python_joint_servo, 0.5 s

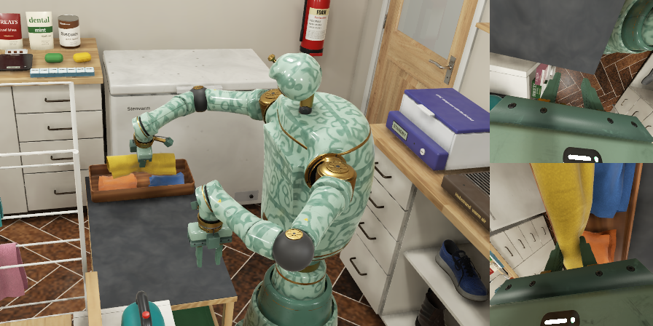R joints 80 51 -77 98 114 -142 -83, 501 -375 110, 0 -47 -88, -1 88 -47, 29. L joints 97 55 -94 125 120 -104 14, 394 216 123, -1 -1 -100, -100 -1 1, 40. Torso joints 319. Base. Camera 712 1371 1132, -28 -82 -50, -96 28 8
right.servo_j([1.397, 0.886, -1.347, 1.714, 1.991, -2.482, -1.444])
right.gripper.move(0.029)
left.servo_j([1.693, 0.951, -1.649, 2.183, 2.094, -1.812, 0.239])
left.gripper.move(0.040)
torso.move(0.319)
base.move(0.000, 0.000, 0.000)

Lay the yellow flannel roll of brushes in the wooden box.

right.servo_j([1.332, 0.871, -1.349, 1.691, 1.882, -2.447, -1.468])
right.gripper.move(0.019)
